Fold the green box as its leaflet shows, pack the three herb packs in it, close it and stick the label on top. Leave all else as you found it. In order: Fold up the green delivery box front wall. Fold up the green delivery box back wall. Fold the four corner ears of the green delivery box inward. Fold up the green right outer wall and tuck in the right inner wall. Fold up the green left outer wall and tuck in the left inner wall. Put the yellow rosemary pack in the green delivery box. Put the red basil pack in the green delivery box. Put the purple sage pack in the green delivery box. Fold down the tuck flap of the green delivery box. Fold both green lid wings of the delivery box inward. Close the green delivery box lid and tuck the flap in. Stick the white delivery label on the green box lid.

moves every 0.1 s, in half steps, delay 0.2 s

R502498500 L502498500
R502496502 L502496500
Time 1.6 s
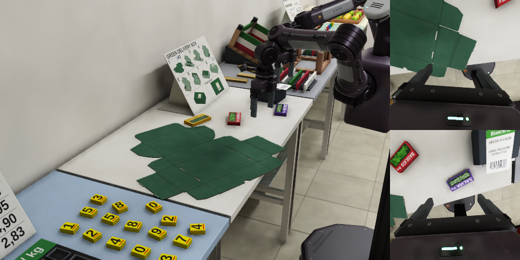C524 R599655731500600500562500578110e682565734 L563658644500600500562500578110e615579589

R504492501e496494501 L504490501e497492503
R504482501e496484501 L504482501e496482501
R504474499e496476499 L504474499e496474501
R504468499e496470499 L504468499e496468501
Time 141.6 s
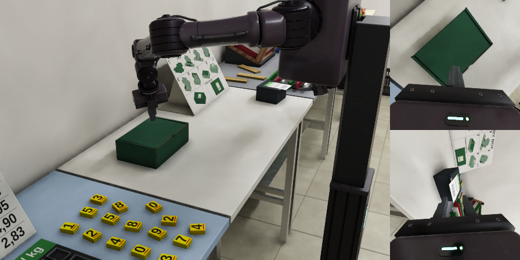C524 R623669759428530563479405521036e647585694 L464657624503593536595486528000e485563533

hold
hold
hold
hold
R500498498
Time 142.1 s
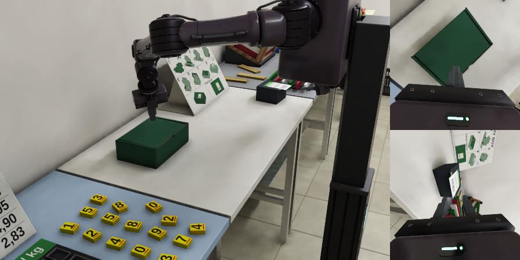C524 R624669760429529563478404519036e647585694 L464657624503593536595486528000e485563533

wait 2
R498498498
R493504504503500503500
R486514509506500507496
R480520513508498508500
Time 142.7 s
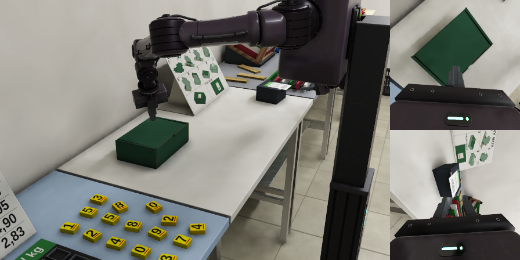C524 R624669761428529564478404519036e647587693 L464657624503593536595486528000e485563533

R475520516508498508496
R470516515508500508500
R474508512506500507496
R492506508502502502500
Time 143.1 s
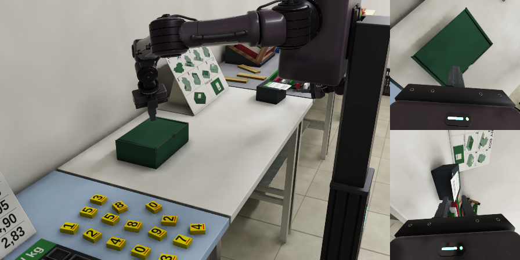C524 R618674764426521564484402514032e644604682 L464656624503593536595486528000e485563533

R499508506502502500496
R493504508502500502500e497504497 Le499496506
R482498512e498490502
R470492515503496503496e497484507
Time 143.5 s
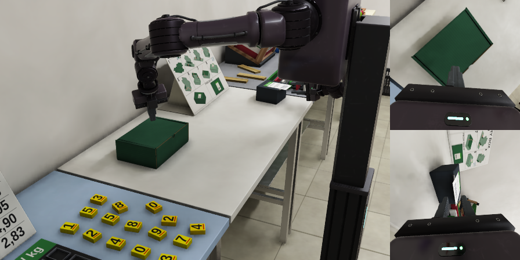C524 R616677766427519565486402513032e641611678 L464657624503593536595486528000e485563533

R474500512e499490506
R483500508e502490502
R492498502e509490496
Re515494493
